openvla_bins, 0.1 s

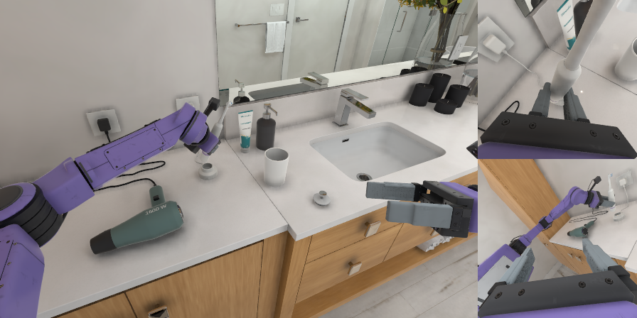R 229 64 415, -98 -5 19, 19 -17 97, 94. L -89 -44 792, 13 17 98, 75 62 -20, 28. Camera 561, 0 -81 -58

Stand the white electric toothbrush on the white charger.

128 128 128 128 128 128 255 126 128 132 127 128 114 0
